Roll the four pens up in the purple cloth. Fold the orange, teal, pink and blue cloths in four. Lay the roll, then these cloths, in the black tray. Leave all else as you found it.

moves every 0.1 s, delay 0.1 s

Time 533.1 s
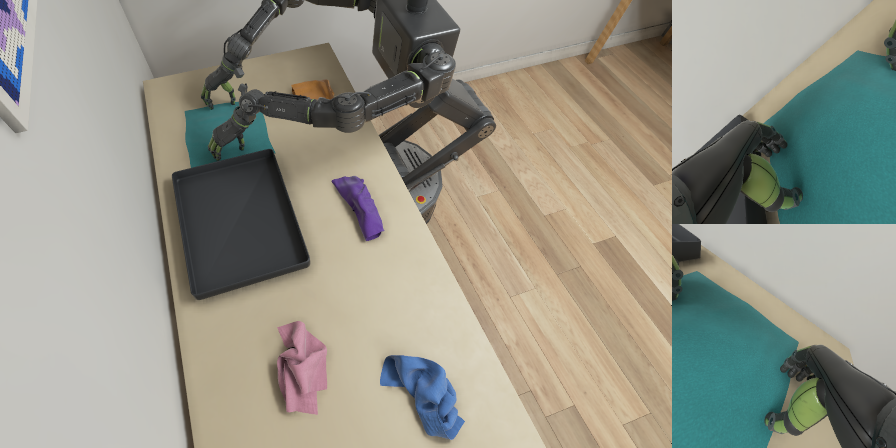C559 R392759536499600494404497473062t515508624i521585626m504585625r487585622l472588609e458696609 L408760482498600500596502527061t515491624i521415625m504414625r488414622l473412609e506705468

hold
Rt500501500
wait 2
R502505500t500502500m500502501
R502503500 L501503500t501502500
hold
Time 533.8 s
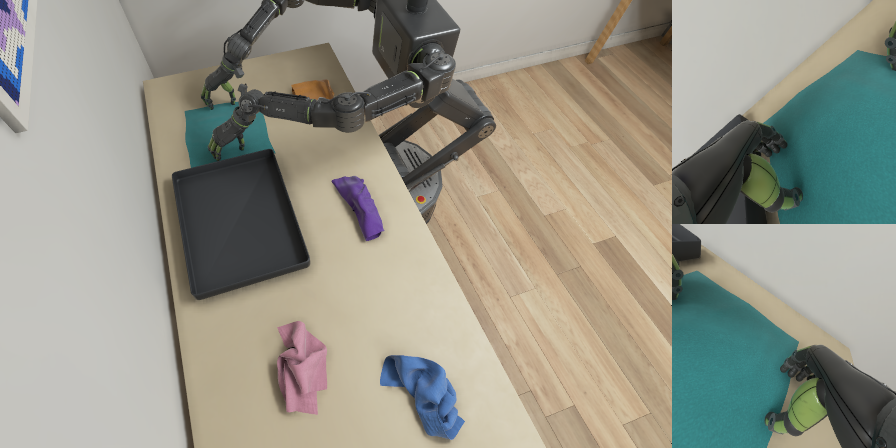C559 R392759536499600494404497473062t515508624i521585626m504585625r487585622l472588609e458696609 L408760482498600500596502527062t515491624i521415625m504414625r488414622l473412609e506705468

R501503501 L501502500
Lt501501501
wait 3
Rt500502500m500500501r500496500l500496500 L501503500t501502500r500503500l500503500
Rt500507500i499497500m500499500r500494500l500494500 Lt501496500i500503500m500501500r500506500l500506500
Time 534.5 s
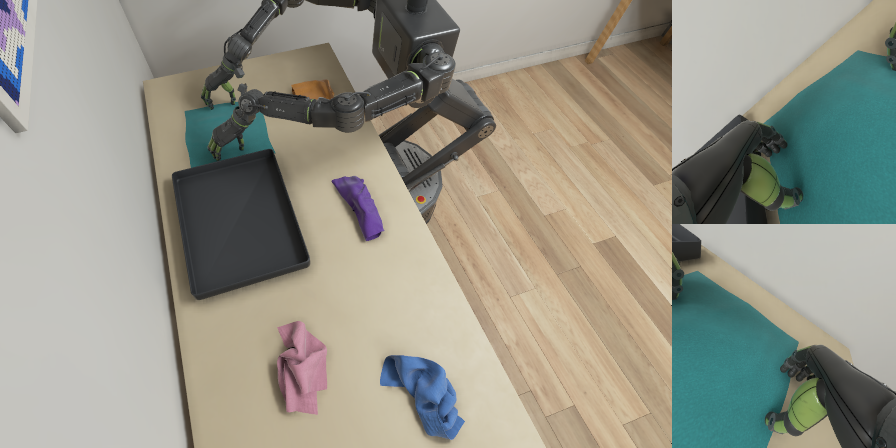C559 R392759536499600494404497473062t515508624i521585626m504585625r487585622l472588609e458696609 L408760482498600500596502527062t515491625i521415625m504415625r488414622l473412609e506705468

Rt501512500i499495500m500497500 L502503500t500498500i500502500m500502500r500502500l500501500
Rt501514499i500493499m500496499l500497500 Lt500495500i500503500r500504500l500503500
Rt500510500m500496500r500497500l500497500 Lt500499500i500499500r500498500l500498500
Ri500496500m500495500r500495500l500495500 Lt501494500i500504500m500502500r500504500l500505500
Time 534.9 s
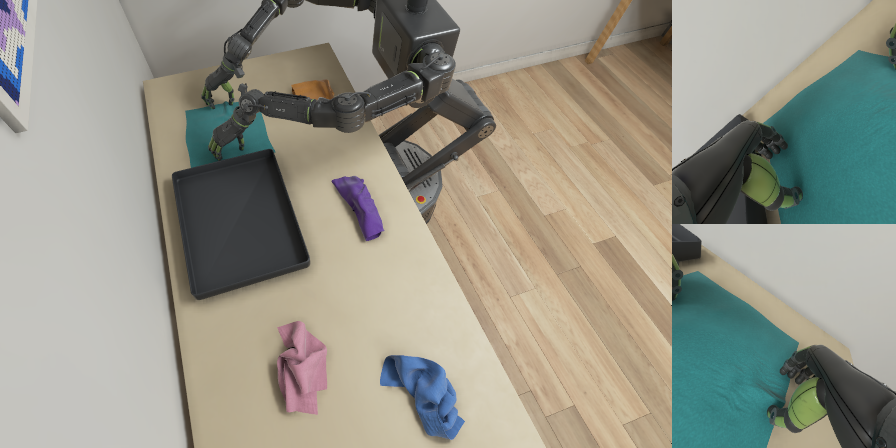C559 R392759536499600494404497473045t516520624i521578625m504582625r487579622l473581609e458696609 L408760482499600500596501527058t515490625i521417625m504416625r488419622l473416609e506705468

Rt500502500 Lt500501500i500501500m500500501r500501500l500501500
Rt500499500i500500501m500498500r500499500l500499500 Lt500495500i500503500m500501500r500504500l500504500
R502503501t499495500i500503500m500501500r500504500l500504500 L501503500t500500499i500501500r500499500l500499500
Rt499492500i500505500m500503500r500506500l500506500 Lt500495500i500503500m500502500r500503500l500503500
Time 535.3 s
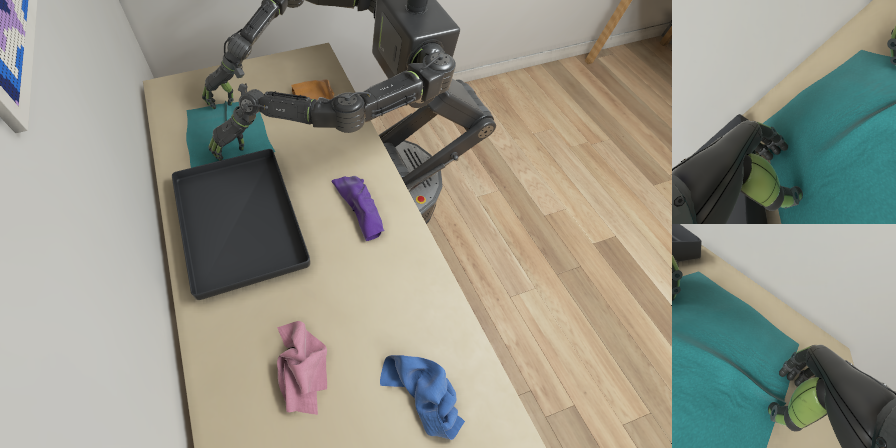C559 R392759536499600494404497473043t516520624i521577626m504579625r487576622l473578609e458696609 L408760482499600500596501527057t515490625i521419625m504417626r488421622l473419609e506705468

Rt499491501r500505500l500505500 Lt501490499i500505499m500503499r500503500l500503500
Rt499492501r500503500l500503500 Lt501489500i500505500m500504500r500504500l500504500
Rt500493501m500502501 Lt501492500r500504500l500503500
Rt500494500m500501501 Li500502500m500503500r500504500l500504500
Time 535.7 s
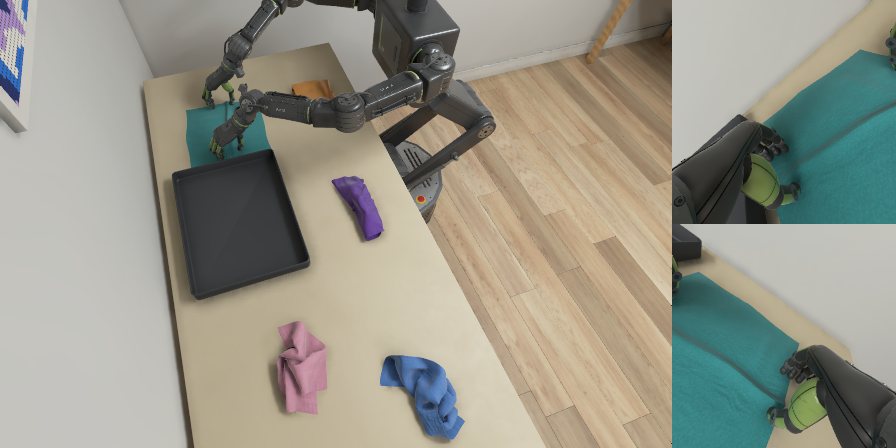C559 R392759536499600494404497473052t515514625i521581625m504581625r487581622l473584609e458696609 L408760482499600500596501527046t515483624i521424625m504421625r488424622l473422609e506705468

Li500502500m500503500r500504500l500504500
Rt500503500i500498500m500499500r500495500l500494500 Lt500499500i500501500m500502500
Rt500512499i500495500m500498500 Lt500501500i500498500m500499500r500498500l500498500
Rt501520497i500491499m500496499 Lt500503500i500495500m500497500r500493500l500493500
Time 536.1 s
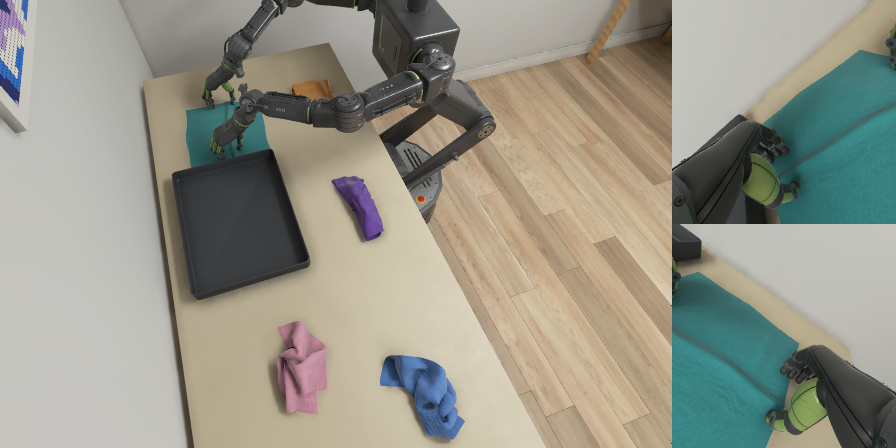C559 R392759536499600494404497473055t515511625i521580625m504582625r487579622l473581609e458696609 L408760482498600500596502527043t515483624i521426625m504424625r488428622l472426609e506705468

Rt501522497i500491499m500495499r500498500 Li500495500r500492500
Rt501512498i500493499m500494499r500496500l500496500 Lt500504500l500495500
Rt500502500i500497500m500495500r500494500l500494500 L502503500
Rt499497501m500496501r500493500l500494500 Lt500504501i500499500
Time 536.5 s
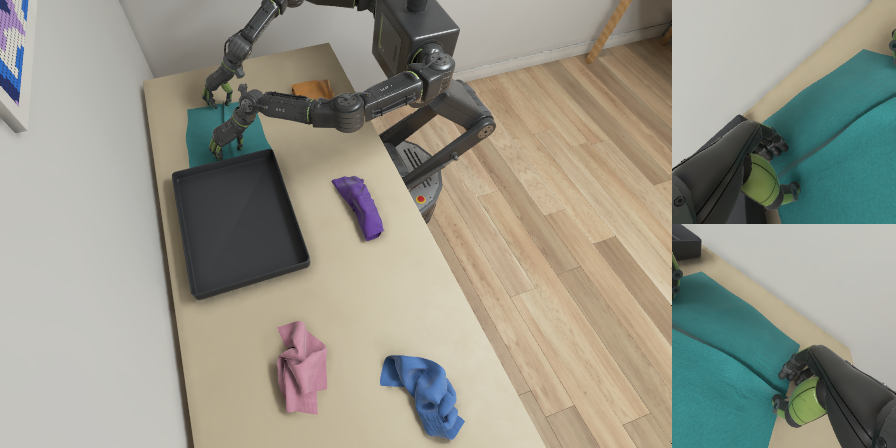C559 R392759536498600494404497473027t516532622i521570624m504576624r487575622l473576609e458696610 L408760482498600500596502527048t515484624i521421625m504421625r488420622l472419609e506705468

Rt499495501r500495500l500495500
Rt499496501r500497500 Lt500501501i500501500r500504500l500504500
Rt500494502i500502501m500500501r500501500l500501500 Lt500495500i500503500m500501500r500506500l500506500
Rt500491502i500505501m500503501r500506500l500506500e501498499 Lt501491499i500505500m500502500l500505500
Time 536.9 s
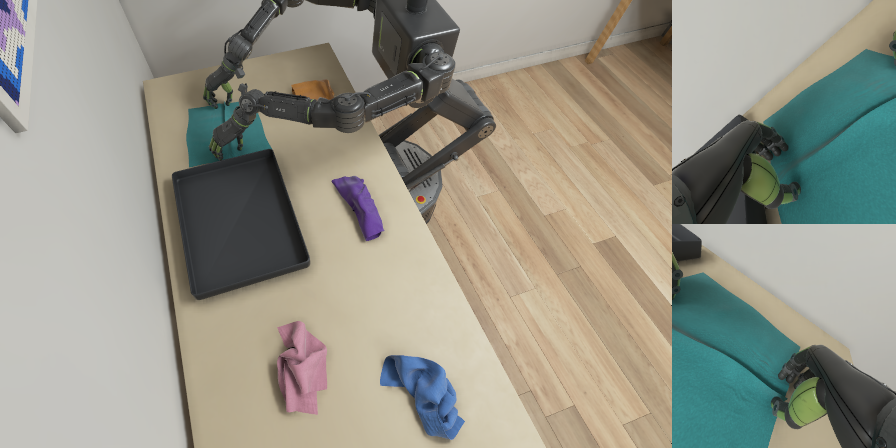C559 R392759536498600494404497473029t515528623i521570625m504573624r487569622l473571609e458696610 L408760482498600500596502527048t515484624i521421625m504421625r488422622l472420609e507705468

Rt500489502i500507501m500504501r500509500l500509500 L502503500t500498500i500501500m500501500
R502503500t499489501i500505500m500504501 Lt500502500m500501500r500497500l500496500
Rt499490500m500504500l500504500 Lt500505500
Rt499491500 Lt500506500
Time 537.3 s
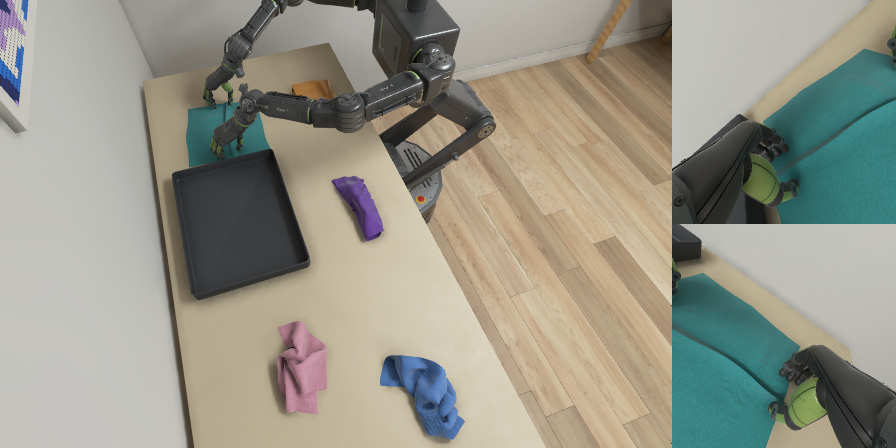C559 R392759536499600494404497473041t515520624i521577626m504576625r487577622l473579609e458695609 L409760482498600500596502527043t515480624i521423625m504422625r488424622l472422609e507705468

Rt499492500
Rt500498501i500499500r500496500l500496500 Lt500502501r500504500l500504500
Rt500506500i500497500m500499501r500494500l500494500 L502503500t500495500i500503500m500501500r500505500l500506500
R503503501t501514499i500494499m500497500 Lt501489499i500505500m500503500
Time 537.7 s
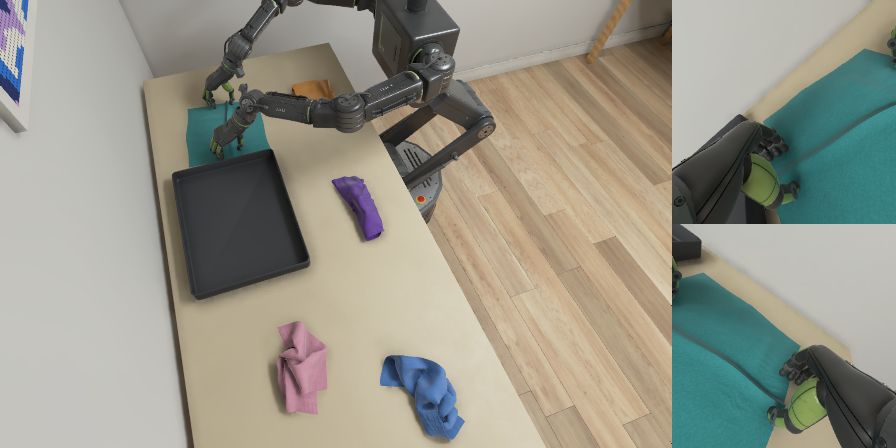C559 R392759536499600494404497473047t515516624i521577626m504578625r487576622l473578609e458695609 L408760482498600500596502527045t515483624i521423625m504422625r488424622l472422609e507705468

Rt501520496i500491498m500495499 Lt501485498i500507499m500504499
Rt501515497i500493499m500495499r500498500l500498500 Lt501488498r500502500l500502500
Rt500505499i500497500m500496500r500497500l500497500 Lt500496500m500503500r500504500l500503500
Rt500498501r500496500l500496500 Lt500502501r500504500l500504500
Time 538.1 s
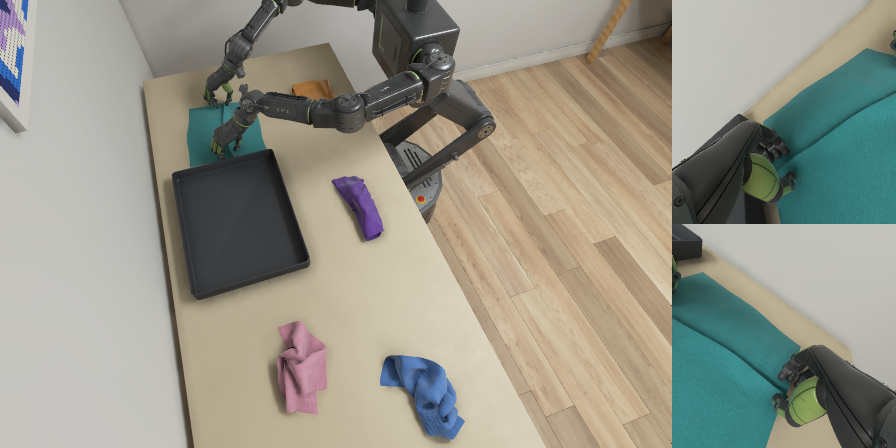C559 R392759536498600494404497473022t516534622i521568624m504573624r487571622l473573609e458695610 L408761482498600500596502527026t516469622i521430624m504426624r488429622l472427609e507705467

Rt499495502l500496500 Lt499504502i500500501r500504500
Rr500497500 Ll500502500
Rt499495501i500502500m500500501r500501500l499500500 Lt499506501r500499500l500499500
Rt499492501i500504501m500501501r500504500l500504500 L503502500t499509501i500498500m500499500r500496500l500496500
Rt499490501i500505501m500502501r500507500l500507500 Lt499510501i500497500r500494500l500494500
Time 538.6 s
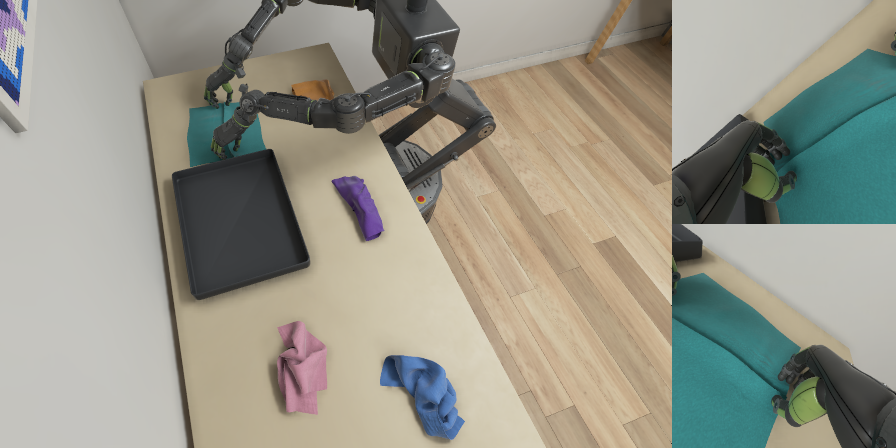C559 R392759536498600494404497473025t516530623i521568625m504572624r487567622l473569609e458695610 L408760482498600500596502527026t516470623i521430625m504427625r488432622l472430609e507705467

Rt500490501 Lt500509501i500497500
Rt500491501 Lt500509501
Rt500494501i500499500m499500501r500499500l500499500 Lt500503501r500503500l500504500
R502503501 Lt500496500i500503500r500505500l500506500
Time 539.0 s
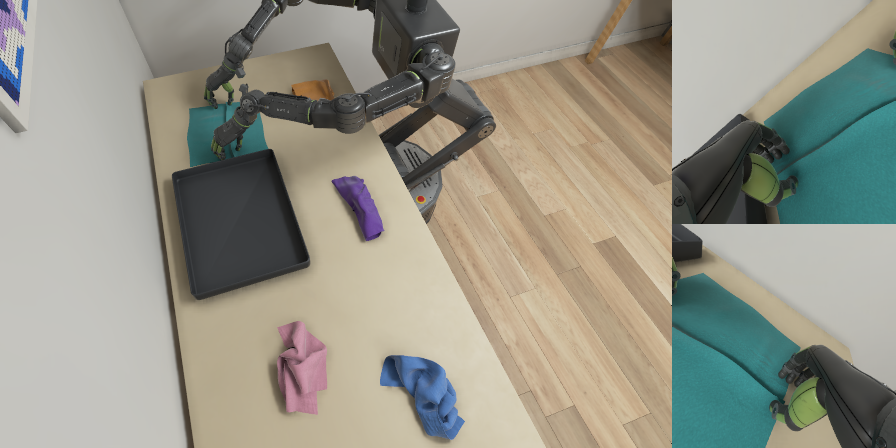C559 R392759536498600494404497473035t515523624i521573625m504572625r487574622l473576609e458695610 L409760482498600500596502527035t515477624i521427625m504427625r488426622l472424609e507705467

Rt500502501i500498500m500501501r500494500l500494500 L502503501t501491499i500505499m500502500
Rt500508499i500496499m500499500 Lt501488498i500506499m500503500
Rt501511498i500495499r500496500l500496500 Lt500504501i500499501m500501501r500497500l500496500
Rt501512498i500494499m500497499r500497500l500497500 Lt499506502i500497501r500499500l500499500
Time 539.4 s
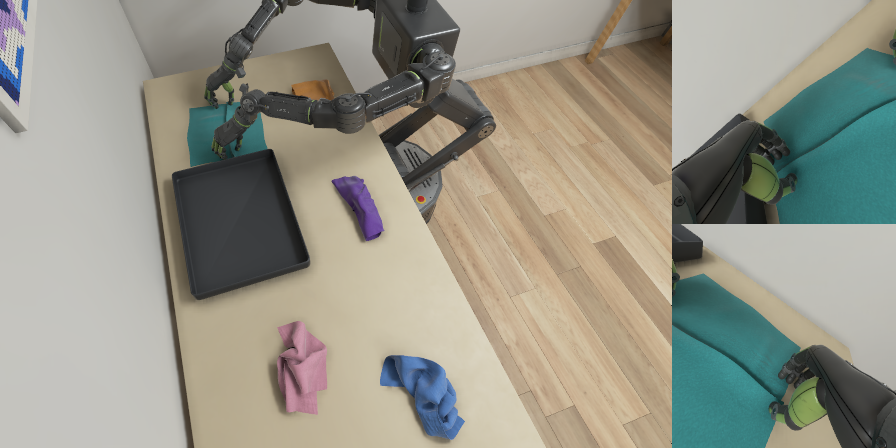C559 R393759536499600494404497473034t515523624i521571625m504572625r487569622l473571609e458695610 L409761482498600500596502527026t516470623i521431624m504428625r488431622l472430609e507705467

Rt501511498i500495499m500496500 Lt500502501i500500501m500501500r500503500l500503500
Rt500506499r500498500l500498500 Lt500495499i500504499m500502499r500505500
R502502501t500501500r500497500l500497500 Lt500496499l500504500
Rt499497501i500500501m500499501r500497500l500497500 L502503500t500498500i500502499m500501500r500503500
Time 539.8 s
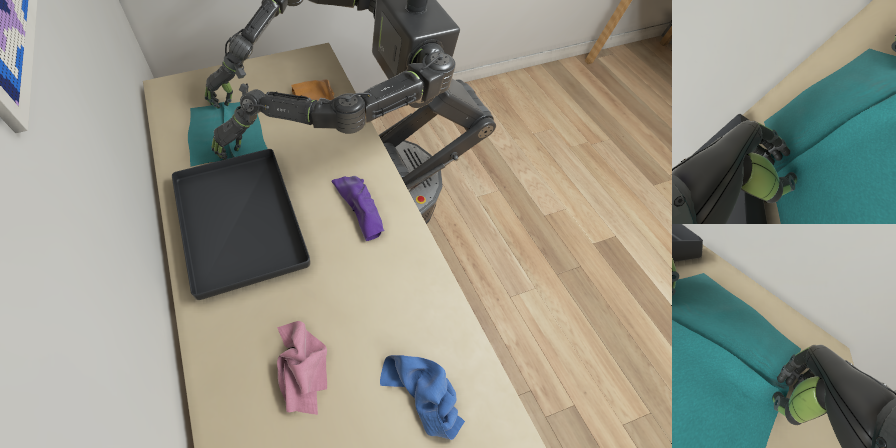C559 R393759536498600494404497473015t516536622i521564624m504568624r487566622l473568609e458695610 L409760482498600500596502527023t515469623i521432625m504430625r488433622l472431609e507705467

R502502501 Lt500497500i500502500m500501501
Rt499495502i500502501r500501500l500501500 L502502500t501496499i500503500m500502500
Rt499492502i500503501m500501501r500504500l500504500 Ll500501500
Rr500505500l500505500 Lt500499500i500501500r500501500l500502500
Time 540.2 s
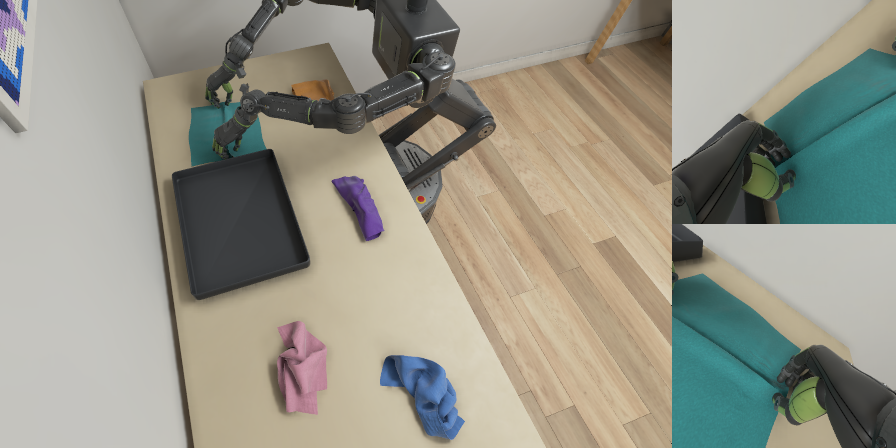C559 R393759536498600494404497473018t516533623i521565625m504567624r487564622l473567609e458695610 L409761482498600500596502527017t516466622i521435625m504432625r488435622l472432609e507705467

Rt499491501i500502500m500501501 Lt500502501
Rt499492501 Lt499504501i500499500
R502503501t500496501i500499500m500499501r500498500l500498500 Lt500499500i500501500m500501500r500501500l500501500
Rt500502500i500498500m500501500r500494500l500494500
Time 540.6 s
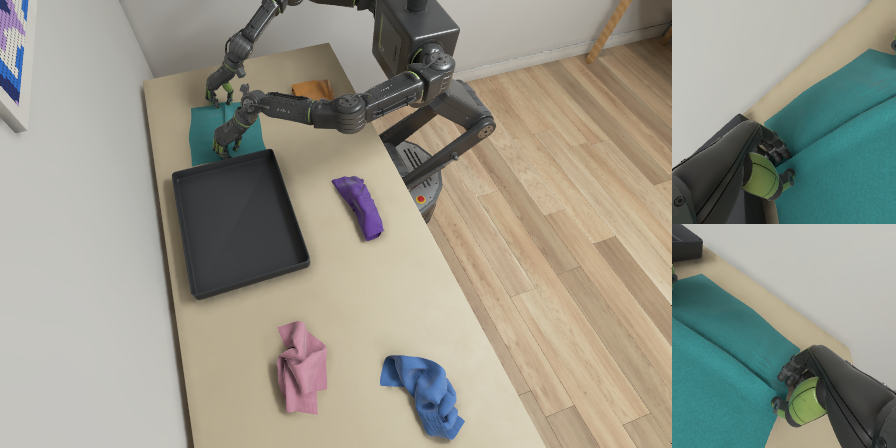C559 R393759536498600494404497473024t515528624i521567625m504567625r487569622l473571609e458695610 L409761482498600500596502527017t516466623i521435625m504432624r488436622l472434609e507705467

Rt501509499i500495499m500499500 L502502500t500497500i500502500
Rt501514496i500493498m500498499 Lm500501500r500501500
R502503501t502517495i500492498m500496499 Lt500494498i500504499m500503500l500501500
Rt501513495i500493498m500496499r500499500l500498500 L502502500t501491497i500506499m500504500r500501500
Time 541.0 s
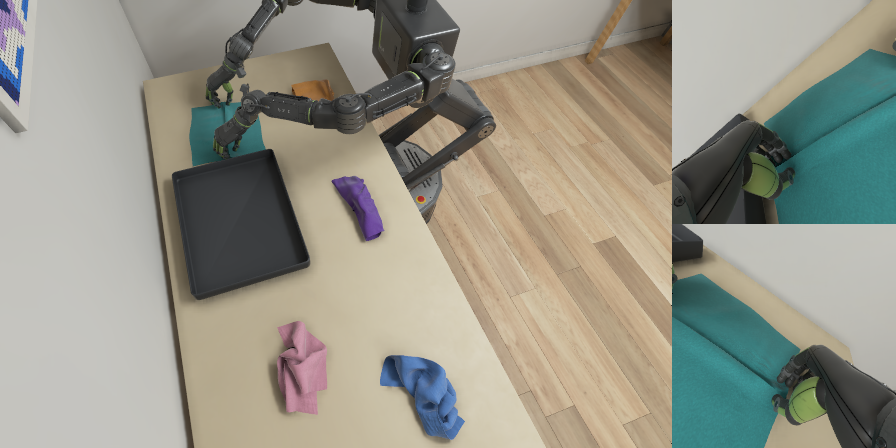C559 R393759536499600494404497473015t516535623i521563624m504566624r487563622l473565610e458695610 L409761483498600500596502527014t516464623i521436625m504433624r488437622l472435609e507705466

Rt500507498r500498500 Lt501493498i500505499r500501500l501502500
Rt500503500l500498500 Lt500498500i500502500r500502500
Rt500504499m500499501r500498500 Lt500499500i500502500m500501500r500502500l500502500
Rt500505499i500495499m500498501r500498500l500498500 L503501500r500502500l500502500
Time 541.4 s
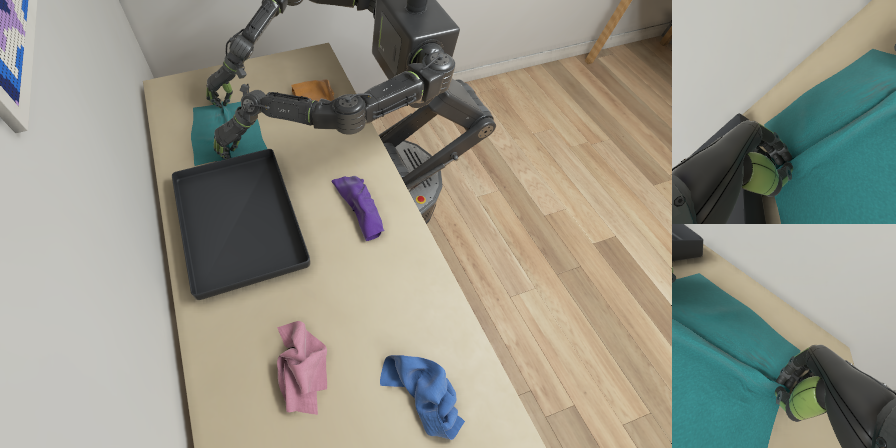C559 R393759536498600494404497473003t517543620i521559623m504563623r487561622l473563609e458695610 L409761483498600500596502527003t516457621i521441624m504437624r488439622l473437609e507705466

R503501500t500506498 Lt500496499i500503499m500502500r500502500
Ri500494498m500498500l500498500 Lt501492498i500505499m500503500l500502500
Rt500508497i499493498m500497500r500498500l500498500 Lt501492497
Rt500507497 L502501500m500503500r500501500
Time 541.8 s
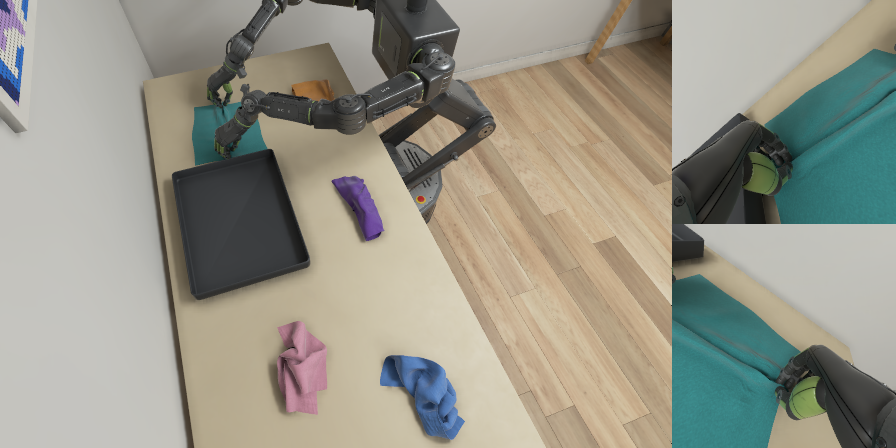C559 R393759536498600494404497473002t517544621i521559624m504561623r487559622l473561609e458695610 L410761483498600500596502527000t516455621i521442624m504439624r488441622l473439609e508705466

R502502501t500508497 Lt500494498i499506499m500503500r500502500l500502500
Ri500492498r500499500l500499500 L503501500i499506498
R502502501m500498500 Lt501493498r500502500l500502500
Rt501509497r500499500 Li500507497m500502499r500502500l500502500
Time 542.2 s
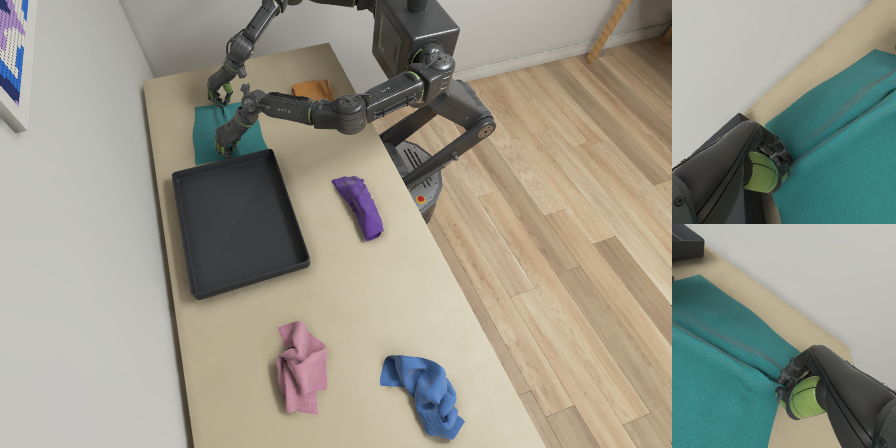C559 R394759536498600494404497473001t516544621i520559624m504560623r487558622l473560609e458694610 L410761483498600500596502527000t516453620i520443624m504443624r488443622l472441609e508705466

R502502501m500497500l500499500 Lt501494498i500506498m500501500
Ri499491497r500499500 Lt501494497i500507498m500501500r500502500
Rt501510496r500499500l500498500 Lt501492497m500501500l500501500
Rm500497499r500498500 Li500508498
Lm500502500l500501500
Ri500490497 Lt502492496r500501500l500501500
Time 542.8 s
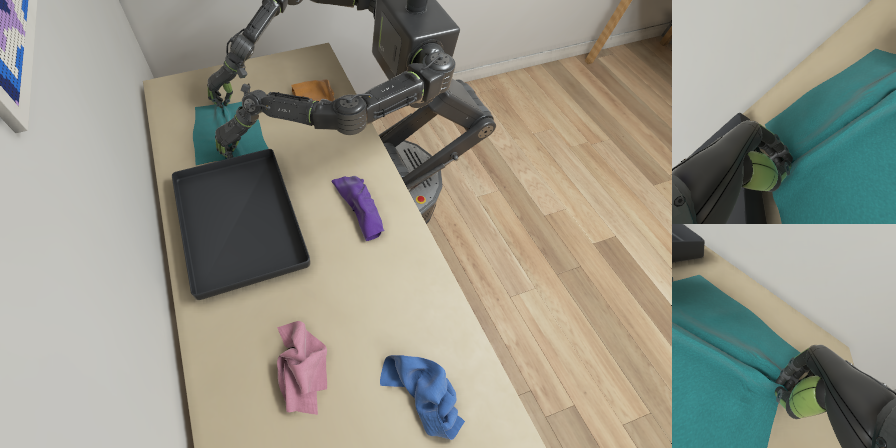C559 R394759536498600494404497473000t516544621i520559625m504558624r487555622l473557609e458694611 L410761482498600500596502527000t515452621i521444625m504444624r488446622l472444609e508705466

Lt502491496i499509497l500501500
Lm500502499r500501500l500501500
Rt501511496m500498500
Lr500501500
Rl500499500
Ri500489496r500499500
Rt501512495m500498499
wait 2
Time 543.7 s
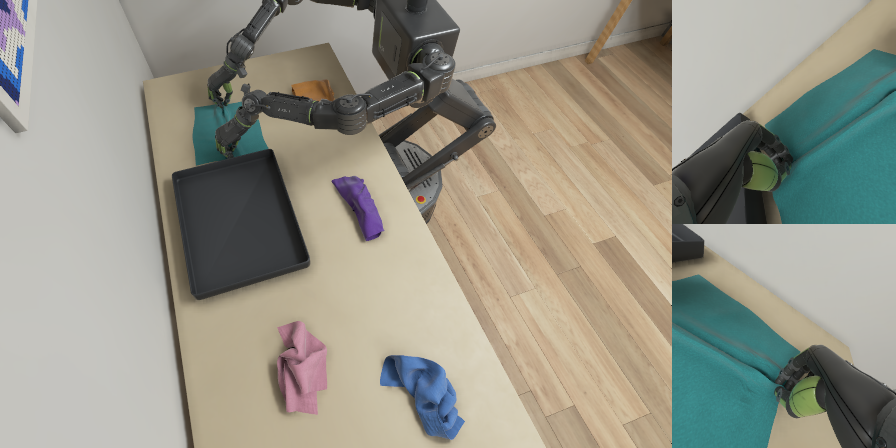C559 R394759536498600494404497473000t517544622i522558625m504557624r487554622l473556609e458694611 L410761483498600500596502527000t515452621i521444625m504445624r488447622l472445609e508705466

R502501501
R502500501t500510496i499490497 L502500500
R501498500t500509497i499491497 L502499500t501496498i499506498m500501500r500499500l500499500
R501496500t500508497m500499500 L501497500t500508502i500499500m500496501r500493500l500494500
R500495500t500503499i499494498m501500500r500502500l499502500 L501496500t500516503i500495500m500493501r500492499l500492500
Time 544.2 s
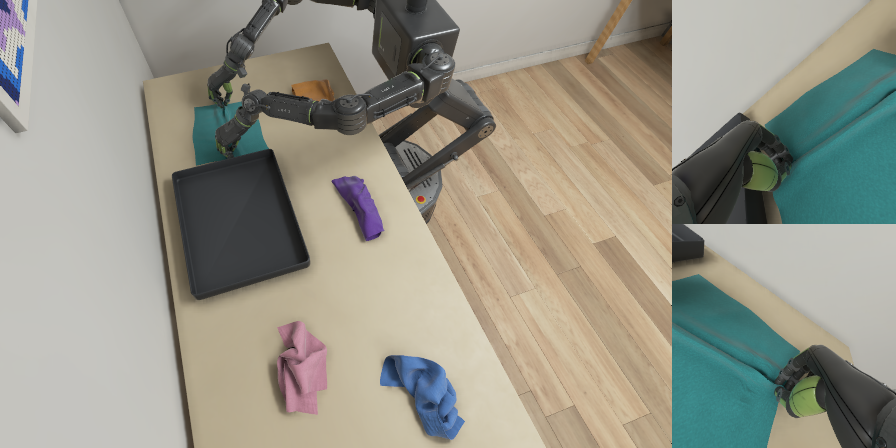C559 R394759536499600494404497473000t516544622i522558625m504557624r487554622l473556609e458694611 L410760483498600500596502527000t515452621i521444625m504445624r488447622l472444609e508704466

R500494500t499493501i499501499m500504501r500507500l500506500 L501495500t500516503i500493500m500492501r500492500l500492500
R500494499t499481502i499511500m500513501r500513500l500514500 L500494500t500519502i500487501m500488501r500488500l500488500
R499494499t499486502i500506500m500506501r500509500l500508500 L500494499t500508501i500494501m500494501r500493500l500494500
R497495499t499479502i500516501m500514501r500512500l499515500 L499495498t500516500i500485500m500485500r500487500l500487500
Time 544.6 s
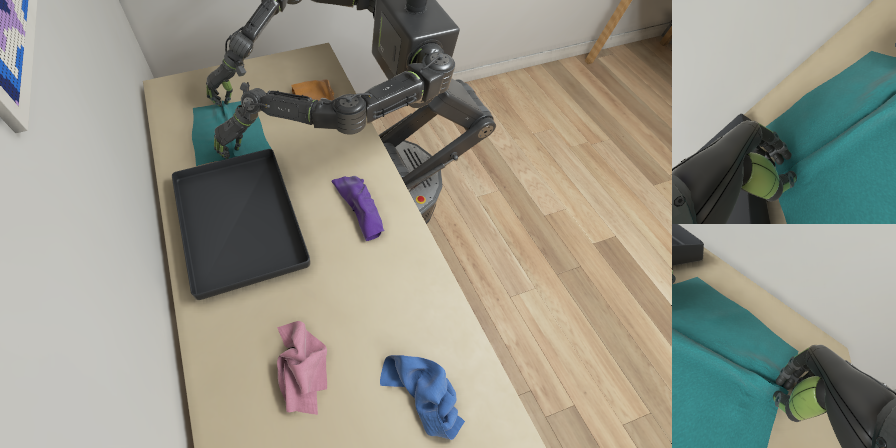C559 R393757536499600494404497473021t515530624i521565625m504566625r487564622l473567610e458693610 L410759482498600500596502527026t515473624i521433626m504433625r488433622l472431609e508704466

R497496499t500493500i500505500m500504500r500506500l500506500 L498496497t500504500i500496500m500496500r500495500l500495500
R498498499t500485500i500515500m500515500r500511500l500516500 L498497498t500514500i500486500m500486500r500485500l500485500
R498498499t500487500i500514500m500514500r500516500l501512500 Lt500512500i500489500m500489500r500487500l500488500
Ri500512500r500513500
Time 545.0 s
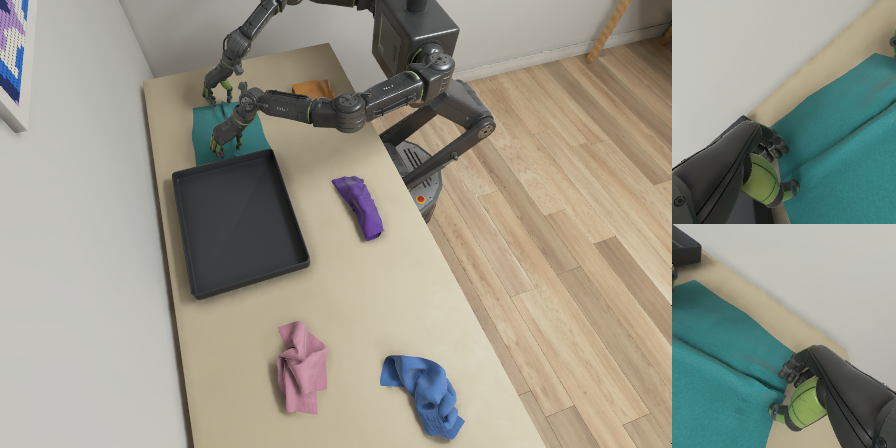C559 R392756536499600494404497473044t515518624i521576625m504577625r487574622l472580610e458694609 L409758481498600500596502527046t515483624i521422626m504422625r488422622l472419610e507704466

Rr500509500l500505499 L501499500l501496499
Li500498500
hold
hold
hold
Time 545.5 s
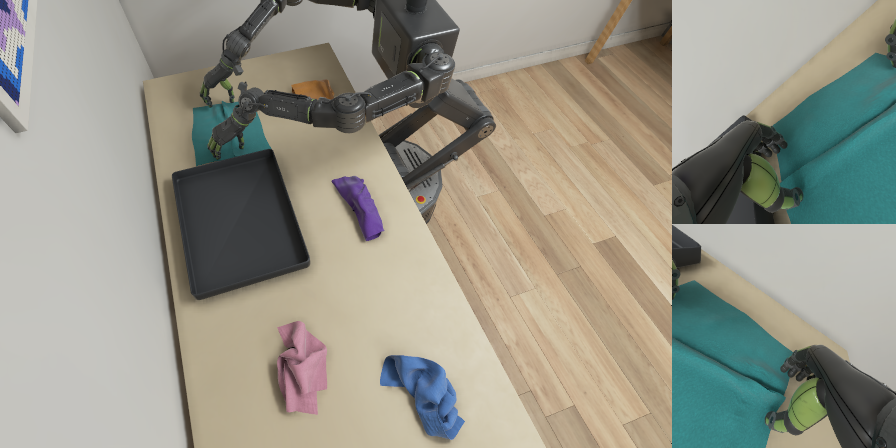C559 R391756535499600494404497473062t515509625i521585625m504585625r487586622l472588609e458694609 L409758481498600500596502527062t515492624i521415626m504415625r488414622l473412609e507704467

R502501501t500501500r500497500l500498500 L503500501t500499500i500501500l500501500
R503503502t500505500i500497500m500498500r500496500l500496500 L504502502t500498500i500500499r500501500
R504505502t500504500i500496500m500496500l500497500 L504504502t500499500i500501500m500501500
R503505501t501506500m500498500 L503504501
R502505501t500501500m500498500 L502504501
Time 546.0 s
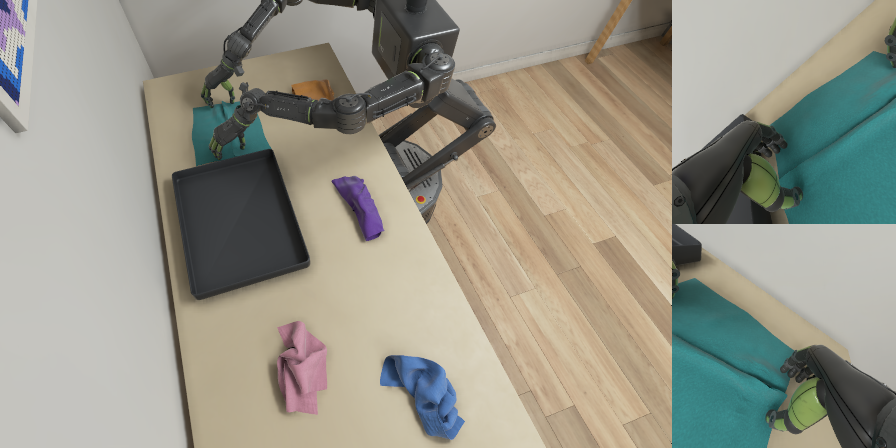C559 R392758536499600494404497473055t515512625i521582625m504583626r487582622l473584609e458695610 L410759482498600500596502527060t515491624i521415625m504415625r488415622l473413609e508704466

R501504500t500506500i500496500m500498500r500495500l500495500 L501504500
R501503500t500498500i499500500m500499500r500500499l500500501 L501503500
R501504500i500501500m500499500r500501500l500501500 L501504500
hold
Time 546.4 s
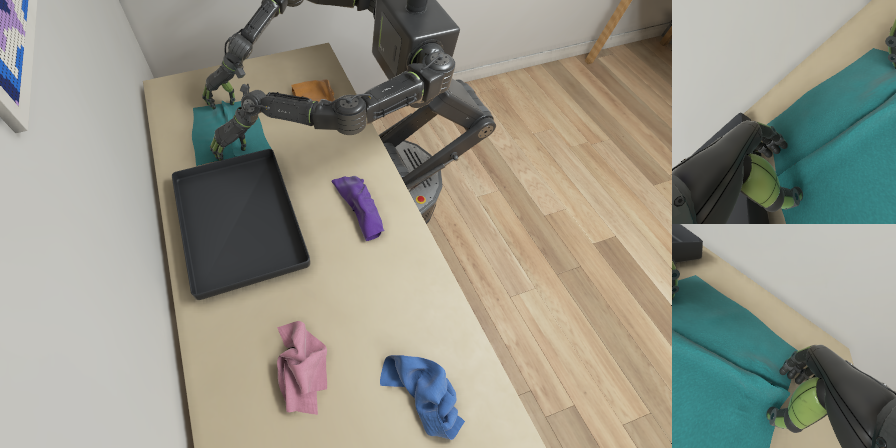C559 R392759536499600494404497473051t515515625i521579625m504582625r487579622l473581609e458695610 L410760482498600500596502527060t515490624i521416626m504416625r488415622l473413609e508705466

Rt500497500
hold
Rt500497500
hold
Rt500497499
Rt500499500r500495500l500496500 Lr500503500l500503500
Rt500506500i500497500m500498500r500494500l500494500 Lt500493500i500503500m500502500r500506500l500506500
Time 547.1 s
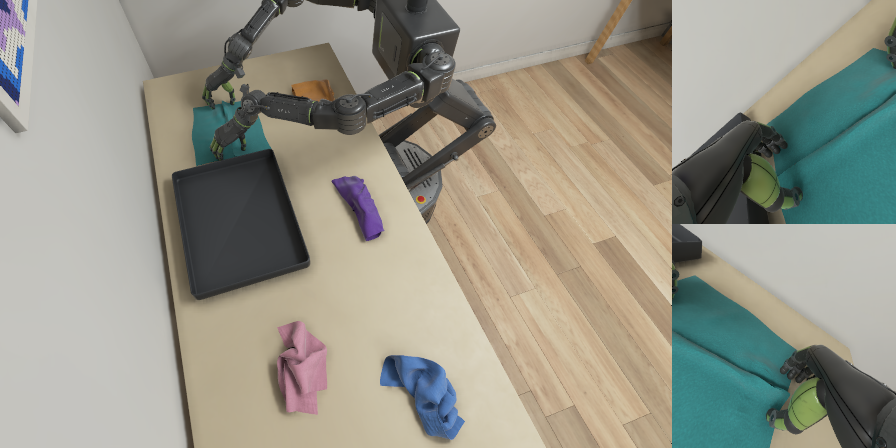C559 R392759536499600494404497473054t515512624i521581625m504581625r487582622l473584609e458695609 L410760482498600500596502527060t515491624i521416626m504416625r488415622l473413609e508705466

R502504501t501513500i500494500m500497500 Lt501486500i500506500m500503500
Rt501517498i500492499m500496499 Lt501482498i500508499m500505499
Ri500493499m500496499r500497500l500497500 Li500507499m500505499r500503500l500503500
Rt500507499m500496500r500496500l500496500 Lt501493499m500504500r500504500l500503500
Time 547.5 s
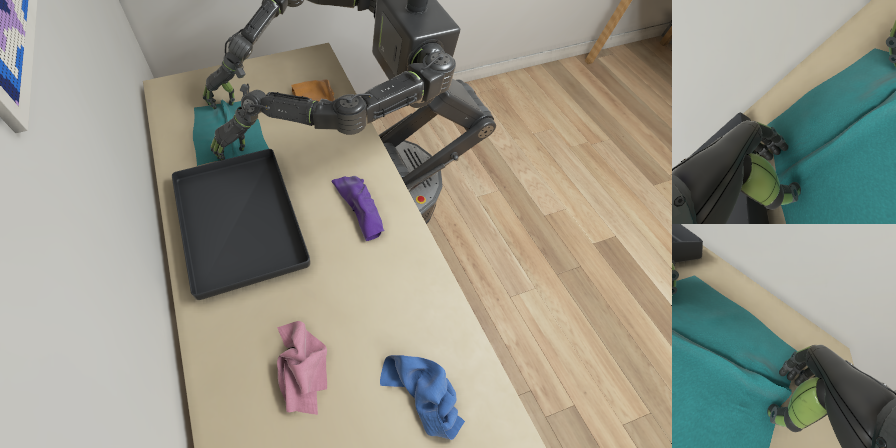C559 R393759536499600494404497473041t516521624i521576625m504578625r487576622l473578609e458696609 L410760482498600500596502527046t515481624i521421625m504419625r488421622l473419609e508705466

Rt500499500i500499500r500498500l500498500 L501503500t500501500i500501500r500502500l500502500
Rt499492501i500503500m500500501r500502500l500502500 Lt500508502i500497501m500499501r500498500l500498500
Rt499489502i500505501m500502501r500505500l500505500 Lt499512502i500495501m500498501r500496500l500496500
Rt499489502 Lt500512502r500496500
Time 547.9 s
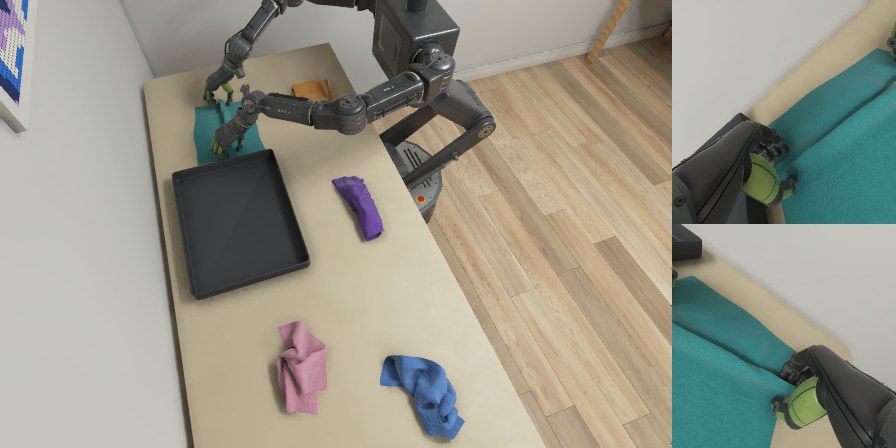C559 R392759536498600494404497473033t516526623i521573625m504575624r487574622l473576609e458696609 L410761482498600499596502527037t515475623i521424625m504422625r488423622l473421609e508705466

Rt499490501m500503501 Lt500513501m500498500l500498500
Rt499490501 Lt500511501
Rm500502501 Lt500510501m500499500
Rt500498501i500499500m500501501r500496500l500496500 Lt501503500i500501499r500504500l500504500
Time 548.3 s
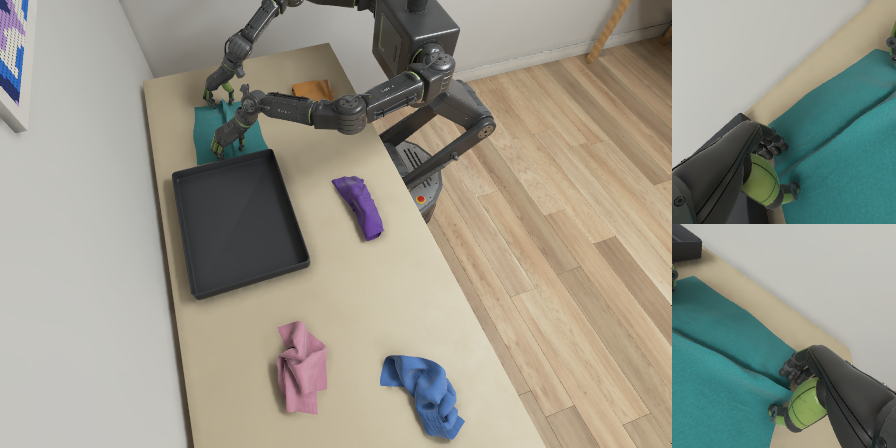C559 R392759536499600494404497473044t515518624i521577625m504577625r487578622l473580609e458695609 L410760482498600500596502527050t514485624i521420626m504420625r488419622l473418609e508705466

Rt500506500i500497500m500499500r500494500l500494500 Lt501494500i500503500m500501500r500506500l500506500
Rt501513498i500494499m500498499 Lt501487499i500506500m500503500
Rt501517497i500493499m500496499 Lt502481497i500508499m500505499
Rt501516497i500493499m500495500r500497500l500498500 Lt502480496i500508498m500505499r500502500
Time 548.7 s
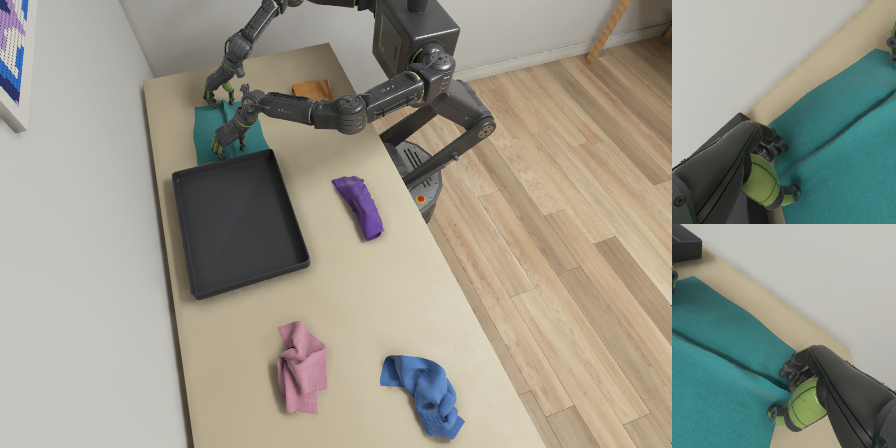C559 R392759536499600494404497473041t515519624i521574625m504577625r487573622l473575609e458695609 L410760482498600500596502527047t514484624i521423625m504420625r488424622l473423609e508705466

Rr500497500l500497500 Lt501488498i500506499m500505500r500504500l500503500
Rt500502500m500497501r500496500l500496500 L501503500t500498500i500503500r500505500l500505500
Rt499497501m500498501r500496500l500496500 Lt500504502i500500501m500503501r500505500l500505500
Rt499495502m500498501r500496500l500496500 Lt500505502r500504500l500504500
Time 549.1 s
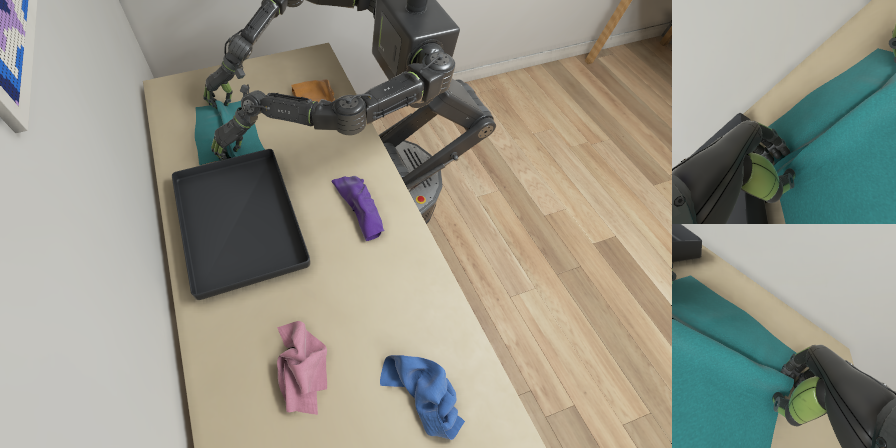C559 R392759536498600494404497473021t516534622i521567624m504572624r487569622l473571609e458695610 L409761482497600499596503527023t516467622i521431624m504426624r488429622l473427609e508705466

Rt499495502i500501501 Lt500505502l500503500
hold
Rt500495501i500501501m500500501r500501500l500501500 Lt499506501i500499500r500499500l500499500
R502504500t500493501i500502500m500501501r500504500l500504500 Lt499510502i500497501m500499501r500495500l500495500
Rt500491501i500503500m500502501r500506500l500506500 Lt499512502i500496501m500498501r500493500l500493500
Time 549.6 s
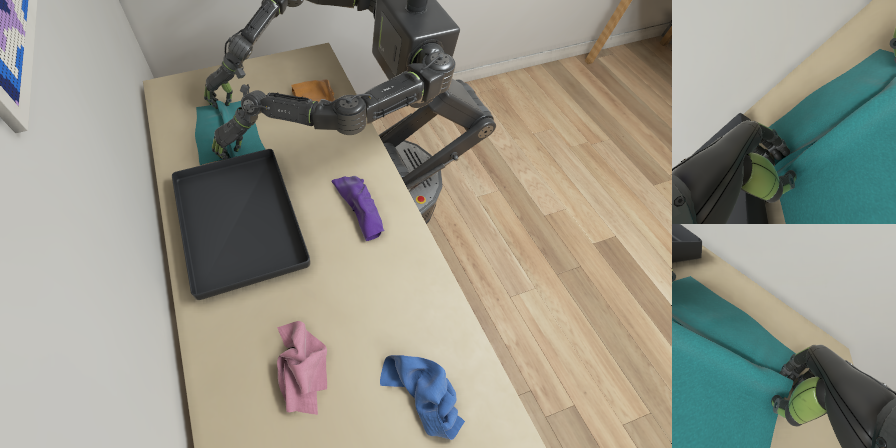C559 R392759536498600494404497473024t515531623i521568625m504570625r487566622l473568609e458695610 L409761482498600500596502527025t516469623i521430625m504427625r488432622l473430609e508705466

Rr500505500 Lt500512501
Rt499493501 Lt500511501i500498500
Rt499493501m500502501 Lt500510501
Rt499493501m500503501 Lt500509501
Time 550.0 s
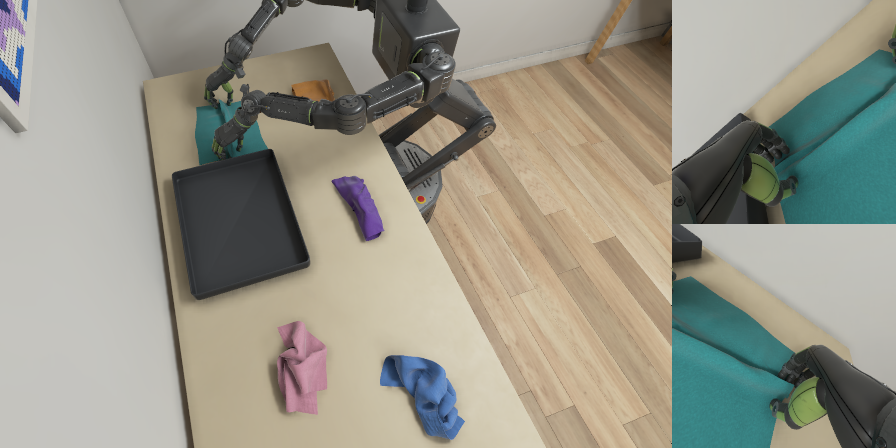C559 R392759536498600494404497473031t516525624i521571625m504570625r487572622l473574609e458695609 L409760482498600500596502527036t515477624i521426626m504426625r488425622l473423609e508705466

Lt500508501
Rt500502500i500499500m499500500r500494500l500494500 L502505500t500499501i500503500m500501500r500507500l500507500
Rt500508499i500496500m500498500 Lt501491499i500505499m500502499
Rt501513498i500494499m500496500 Lt501485498i500508499m500504499
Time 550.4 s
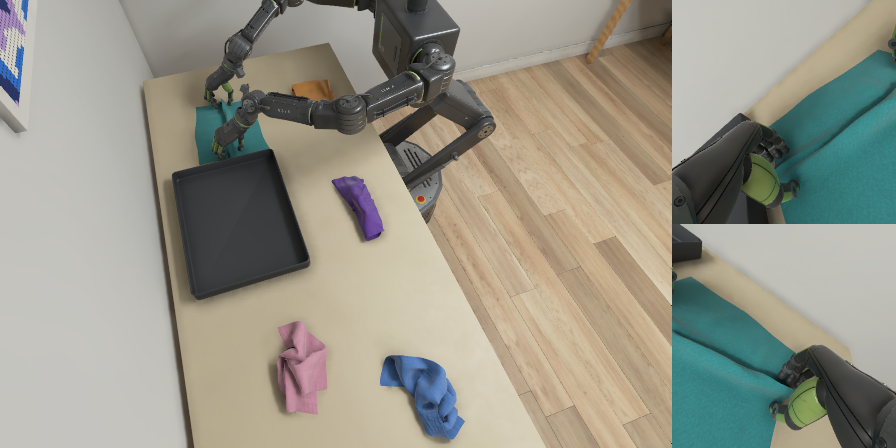C559 R392759536499600494404497473033t515523624i521571625m504571625r487569622l473571609e458696609 L410760482498600500596502527038t515480624i521427626m504426625r488428622l473427609e508705466

Rt501514497i500494498m500496499 Lt501485497i500507498m500504499
Rt501513496i500493498m500495499r500498500l500498500 Lt501486497i500507499m500505500r500502500l500502500
Rt500506498i500496499r500497500l500497500 Lt501493499m500504500r500503500l500503500
R502503501t500500501i500499501m500499501 Lt500500501i500501500r500504500l500503500
